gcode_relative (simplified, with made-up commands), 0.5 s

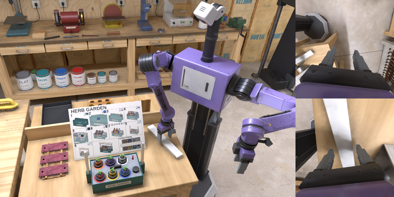R 259 -91 40, -1 0 -100, 95 -31 -1, 70. L 430 385 313, 0 0 -100, 85 53 0, 54. Base. Camera 1244 473 1152, -66 -47 -59, -61 79 4

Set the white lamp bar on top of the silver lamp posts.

T1 G91 G1 X0.8 Y0.1 Z-13.8
